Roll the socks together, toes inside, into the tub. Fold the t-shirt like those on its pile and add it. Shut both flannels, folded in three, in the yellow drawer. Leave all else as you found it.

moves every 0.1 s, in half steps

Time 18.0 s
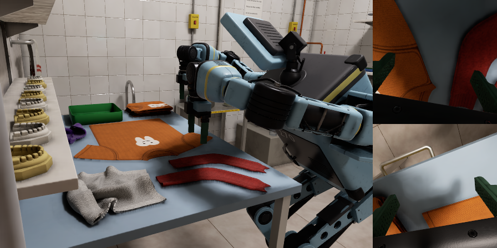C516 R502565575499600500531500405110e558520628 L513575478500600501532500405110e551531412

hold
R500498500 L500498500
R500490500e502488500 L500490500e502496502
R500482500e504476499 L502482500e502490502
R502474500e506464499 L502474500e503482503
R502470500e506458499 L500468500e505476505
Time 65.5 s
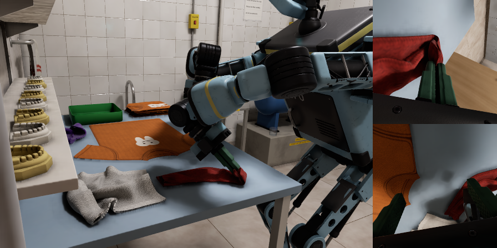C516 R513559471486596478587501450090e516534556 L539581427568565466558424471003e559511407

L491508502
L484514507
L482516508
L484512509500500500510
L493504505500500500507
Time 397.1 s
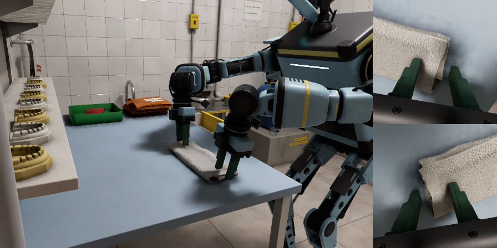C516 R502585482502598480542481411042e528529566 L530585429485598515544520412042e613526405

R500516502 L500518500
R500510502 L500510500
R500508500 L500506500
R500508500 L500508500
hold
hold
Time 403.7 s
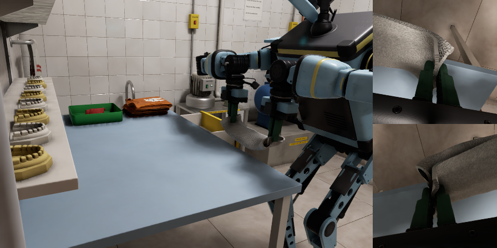C516 R548570511498600495545496411008e526522588 L573571463494600501545504411007e620518399

R500500500
hold
hold
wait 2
B500498500
B499495500
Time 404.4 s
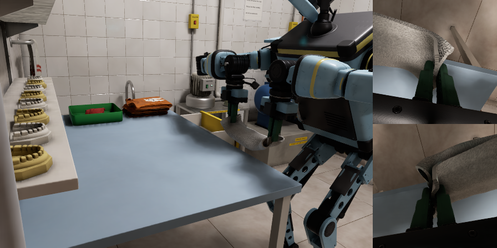C516 R548570511498600495545497411008e526522588 L573571463495600501545504411007e619518399

L500500500 B498492500
B497490500
B496487500
B496484500
B495481500
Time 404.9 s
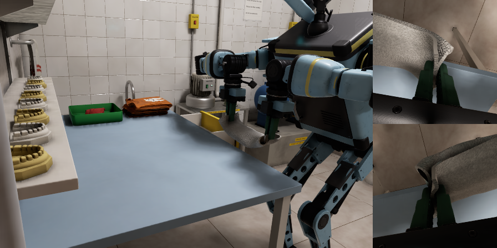C516 R547570517498600495545497411008e525522594 L571571469495600501545504411007e618518406

B495479500
B494477500
B493474499
B493472499
B492470500
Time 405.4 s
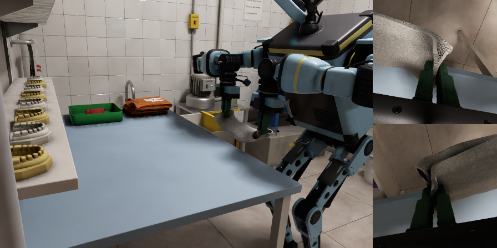C516 R544570531498600495545496411008e522522607 L568571483495600501545503411007e615518419

B492468500
B491467500
B491465500
B491464500
B491463499
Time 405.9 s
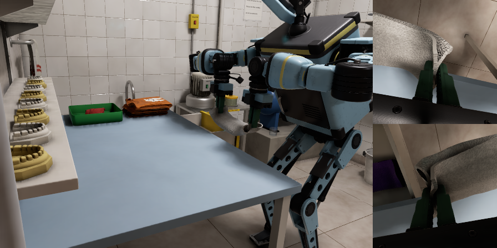C516 R540570549498600495545496411008e518522626 L564571501495600501545503411007e611518437

B490462499
B490461500
B489460500
B489460500
B490460500
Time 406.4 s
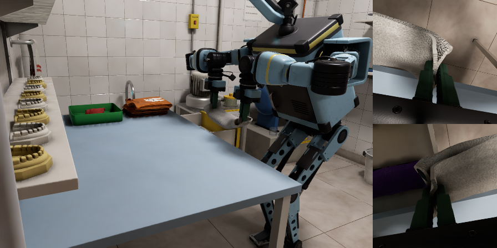C516 R536570571499600495545496411008e514522648 L560571523495600501545503411007e606518459

B490460500
B490461499
B490461499
B490461500
B490462500
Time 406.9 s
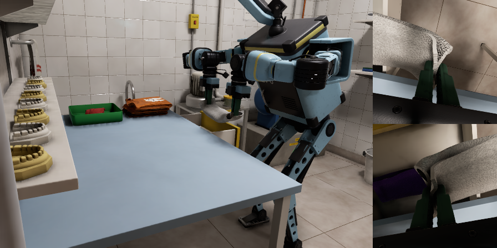C516 R531570592498600495545496411008e509522669 L555571545495600501545503411007e602518480

B490464500
B491465500
B491466500
B492468499
B492470499
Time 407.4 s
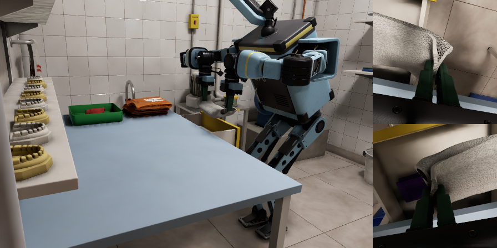C516 R527570612499600495545496411008e505522688 L551571564495600501545503411007e597518499

B493472500
B493474500
B494476500
B494478500
B495481500
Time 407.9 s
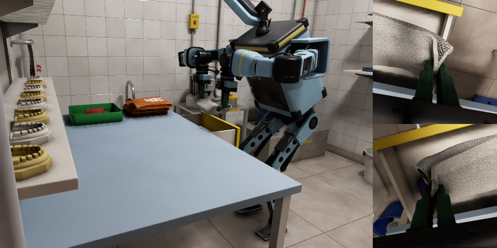C516 R524570626499600495545496411008e502522702 L548571578495600501545503411007e595518513

B496483500
B497486500
B497489500
B498492499
B499495500
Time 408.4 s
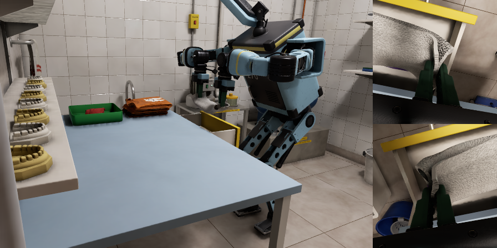C516 R522570633498600495545496411008e501522710 L546571585495600501544503410007e593518521

hold
hold
hold
hold
hold
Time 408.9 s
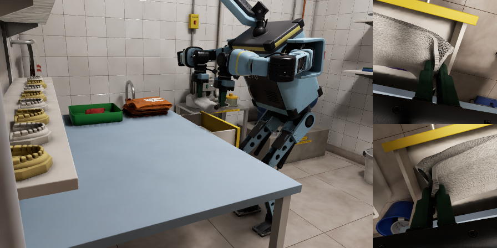C516 R522570633498600495545496411008e500522710 L546571585495600501544503411007e593518521

R496530501505500503500 L496528501495500497500
R491558502509500504500 L491558504491498494500
R487572503511500504500 L489570506491498494500
R487568503509498506500 L489566504491498496500
R493566503507498504500 L495566503491500496500
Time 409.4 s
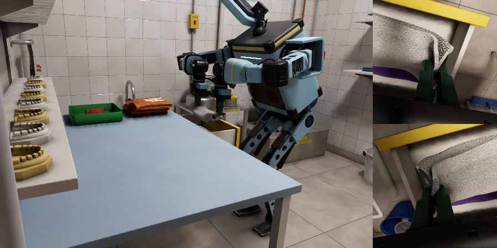C516 R520584634495600502545504411007e501528707 L544584586499600495546496411007e588524525

R499560504505500503500 L500562502
R499560504505502503500e506522493 L500558502496500499500
R500560502503500503500e506520493 L502558502496500499500
R500558502503500503500 L502560502495500497500
R501556504503500503500 L502556500
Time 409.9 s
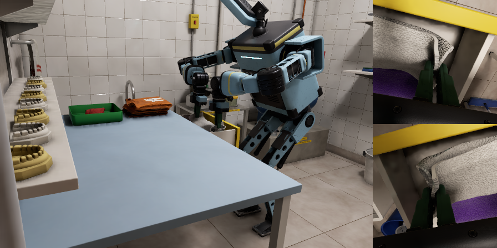C516 R520600634493600507545509411007e503535705 L544601587502599490545490411007e586532529

R502534502 L500534500498500500500
R502512502502500500500
hold
hold
hold
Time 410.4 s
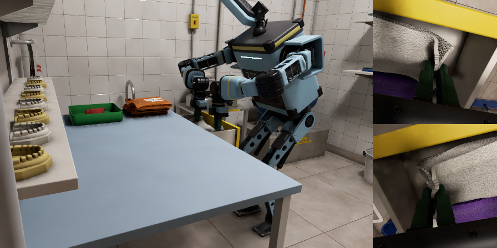C516 R520605634492599508545510411007e504538704 L544605587502599489545490411007e586535530

R505522503 L505522503
R511544506 L511544506
R509542506 L509542504
R503526503 L503526503
R502520500 L502520500
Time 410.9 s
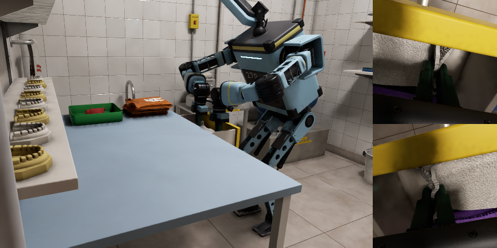C516 R522613635493599508545510411007e505542705 L546613588502599489545490411007e586539531

R502518500 L502518500
R502512500 L502512500
hold
hold
hold
R497498505500500500513 L503500497500500500513
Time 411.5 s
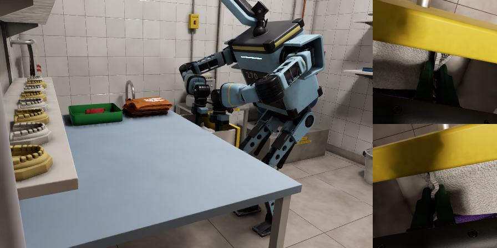C516 R522615635492599508545510411007e506543704 L546615588501599489545490411007e587540532

R496494511500500500519 L506496491500500500520
R496494511 L506494491
R496496507500500500508 L504496493500500500506
R494498507 L502496492
R495494505e495490503 L502494492
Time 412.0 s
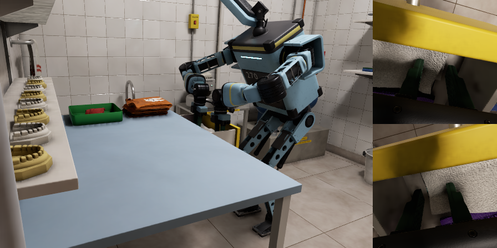C516 R521614638492599508545510411033e506542707 L547614586501599489545490411033e588539530

R497484503 L503484497
R500472500 L502472498
R500466500498500500500 L500466500502500500500
R500466500 L500468500
R500466500 L500468500
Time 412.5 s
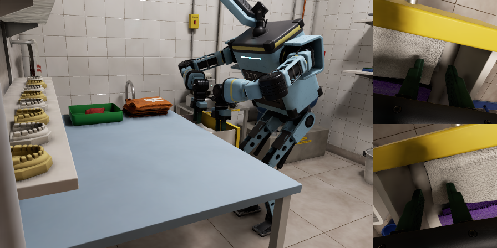C516 R521607638493600507545509411033e504538709 L548607585501599490545491411033e589536528

R502464500498500498500 L500462500502500500503
R505448503497500495500 L505446503504500499500e503468488
R509430506497500493503 L511430504506500499500e506460483
R510420508495500493500 L513422505508500500500
R512420509495500493500e492460519 L515422505509500498500
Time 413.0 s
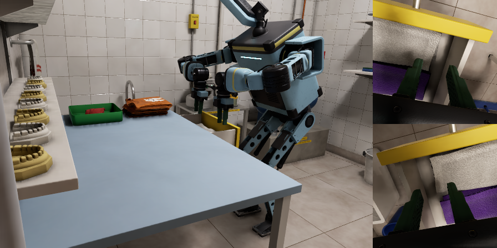C516 R522591639497600504545505411036e502532712 L549592586501600495545495411036e590528524

R516426510496500491500e494462517 L520426504509500498500
R524432511496500489504e496468518 L528432504511500498504
R526432514496500489500 L532432503511500498500
R524438513496500491500 L530438502511500498500
R515462507497500493500 L518462502507500497500
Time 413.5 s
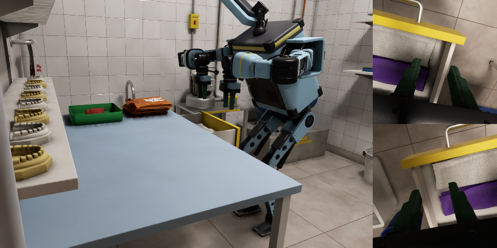C516 R528572643505600499545497411040e502523717 L556572587502600504545503411040e596519519

hold
R500500500
hold
hold
hold
hold
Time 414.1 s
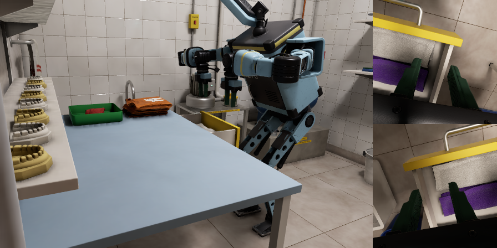C516 R529571643506600499545496411040e502522717 L557571587503600505545503411040e596519519

R521510490498500508496 L510490484500500502500
R543520483495500515493 L519480467497500503500
R554524479494502517500 L525476458495500503500
R552524478496502518497 L525476460496500501500
R550524478496500518500 L523476460496500501500
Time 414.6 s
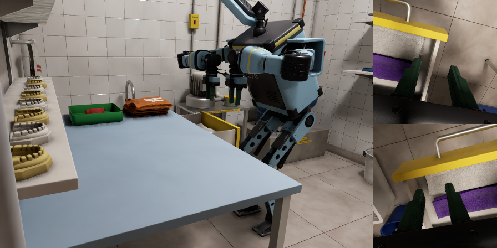C516 R539575639495600496545499411030e501526707 L562566579501600503545502411040e605516514

R550526478494500517496 L523478460495500503500
R544532477491500521500 L523480460
R536540473489500524496 L521480459497500503500
R533544470488500526500e517520422 L519480457
R533542468488500526496e517498412 L519480457498500502500
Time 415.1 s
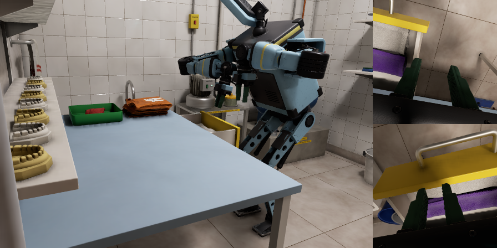C516 R550584632475596488545500410022e504532688 L567561568498600500545500411040e618513509

R533540468486500526500e522484405 L519482457500500502500
R531540472486500526500e529496410 L519482459499500504500
R517546477486500526500e534518429 L516482463497500503500
R504550480486500528496 L513482466497500503500
R496552483485498530500 L511484468497500503500
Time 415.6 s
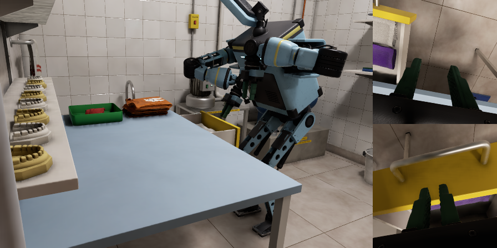C516 R556597625453585476544500410014e512535667 L572555557495600498545501411040e631510507

R495548485488498528500 L511484470
R498528491492500517500 L508490481500500502500
hold
R500500500
hold
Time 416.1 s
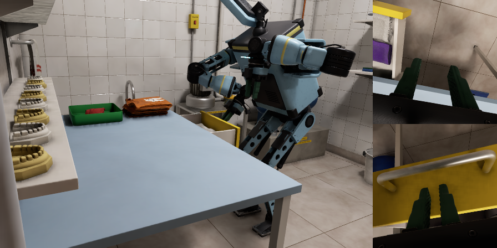C516 R556603623442576471545500411014e516540662 L574553553494600498545501411040e637510507

R498500500
R493500496
R483500492500500502500
R480500490e494486501
R478500487498500502500e494484501 Le500492500
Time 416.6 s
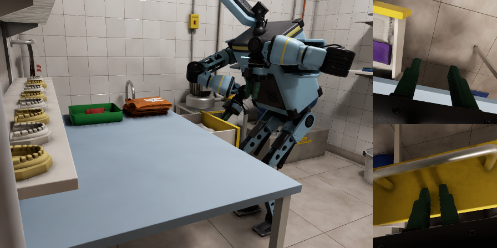C516 R553603621442576471545500411014e515538662 L574553553494600498545501411040e636510507

R469500483497500503500e491482506
R452500475496500507500e488480510
R443500471496502509500e488478510
R441500471494502511500e488480510
R443500471494500511500e488480510
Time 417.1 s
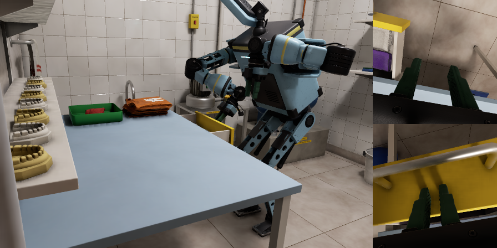C516 R544603617438572469545500411014e513534664 L574553553494600498545501411040e637509507

R443500471494500509500e490482508
R441500471494502509500e490484510
R441500471494502509500e492486509
R441498471496502509500e495486505
R443498471496502509500e495488505
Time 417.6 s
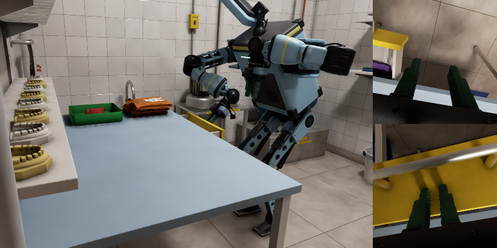C516 R531603610434567466545500411014e510530666 L574553553494600497545501411040e637509507

R445498472494502509500e497492503
R447498472494500509500e495490505
R448498475496500509500e495488503
R448498475496502509500e498492502
R448498475494502507500e497494503
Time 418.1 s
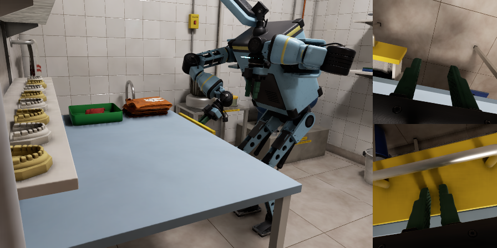C516 R520604605430562465545500411014e509527667 L574553553494600497545501411040e637509507

R447498472494502507500e498494502
R446498474496500509500e498494500
R448498475496500509500
R448498475494500507500e498510510
R448498475494502507500e496518518
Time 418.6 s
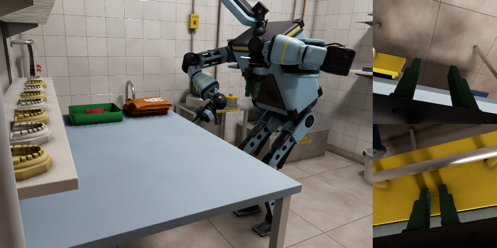C516 R509604599427557463545500411014e509527668 L574553553494600497545501411040e637509507

R454498478e500518510
R463498482497502505500e499506504
R466498485
R468498485499500504500
R476498489
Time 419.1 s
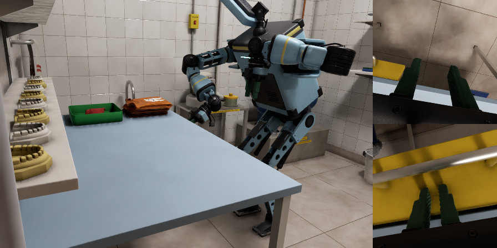C516 R501604595425554462545500411014e509529670 L574553553494600498545501411040e637509507

hold
R489498496
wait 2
R483498492498502502500
R478498489
R476498489
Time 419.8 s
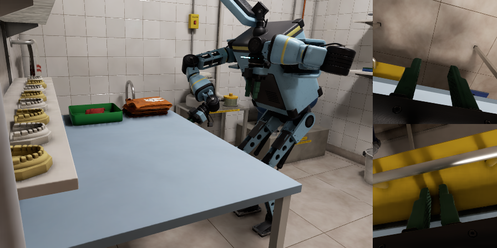C516 R499604594425554462545500411014e509529670 L574553553494600498545501411040e637509507

R476498489
R476498489
R474498488
hold
hold
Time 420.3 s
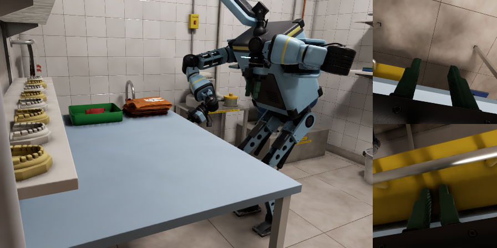C516 R498604593425554462545500411014e508529670 L574553553494600497545501411040e637509507

R487498495e501494496
R501496504e501496496 L497502497
R514496509
R531496517500500500513 L500500500500500500510
R546488526503500495500e494490507
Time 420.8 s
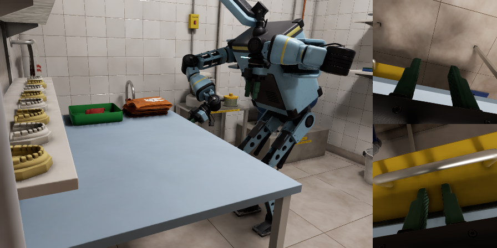C516 R503603596425554462545500411027e508529670 L573553553494600498545501411048e637509507

R554476534507500487519e492478510 L500500500500500500519
R558470535508500483500e489474514 L500500500
R558468537508500481513e488476518 L500500500500500500509
R537454537511500478500e481458531
R515436536514500474514e479442542 L500498500500500500508
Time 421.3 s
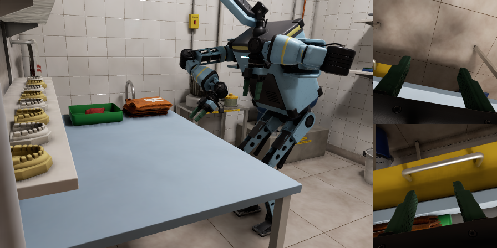C516 R515592606436569467545500411060e505521675 L573553553494600498545501411075e637509507

R507428536514500472500e478434553 L500500500
R507428536514500472513e482436555 L500500500498500500508
R507426536514500472500e489440553
R505426534514500472510e490440557 L500500500500500500509
R491420531511500476500e496440558 Le500502500
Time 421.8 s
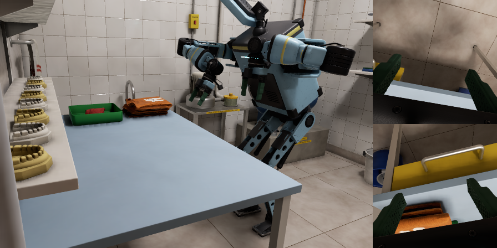C516 R516573616455586477545500411090e501504690 L573553553494600497545500411094e636509507

R478416528509500479509e500444559 L500500500500500500508e500500500
R470414526508502481500e502452560
R468416526508500481510e507454553 L500500502500500500508
R468418526508500481500 L500502500
R473420523508500483500
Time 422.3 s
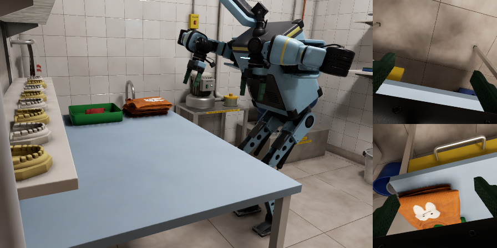C516 R508550623470594484545499411109e502492705 L573553553494600497545500411110e636510507

R483448513
R495484505503500497500
hold
L500500500
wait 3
R500502500
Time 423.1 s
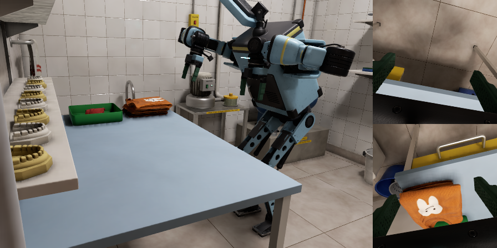C516 R506546624473595486545500411109e503489707 L573553553494600497545500411110e636510507

hold
hold
hold
hold
hold
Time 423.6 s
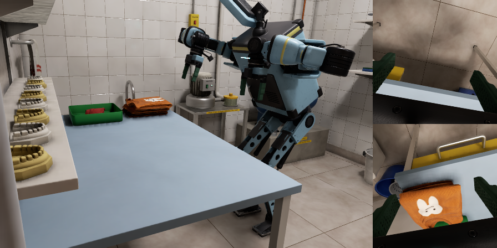C516 R506546624473595486545500411109e503489707 L573553553494600497545500411110e636510507

hold
hold
hold
hold
hold
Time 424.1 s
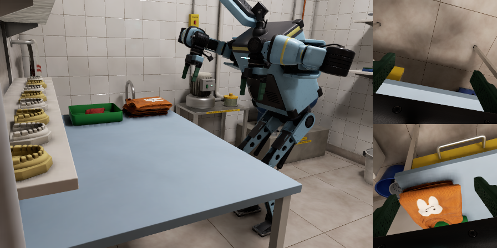C516 R506546624473595486545500411109e503489707 L573553553494600497545500411110e636510507

done
